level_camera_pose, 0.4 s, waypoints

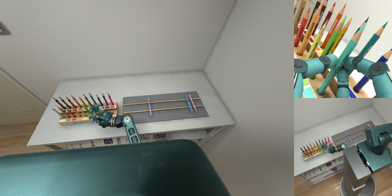R -335 599 382, -78 1 63, 63 -1 78, 8, tips 0 -19 152, 8 4 152, -8 4 152. Base. Head 85 52. Camera 717, 0 79 62, 100 0 0
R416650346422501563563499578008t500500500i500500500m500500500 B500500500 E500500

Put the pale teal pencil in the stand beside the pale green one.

R416654346422501563563499578000t500506497i498499499m504498498
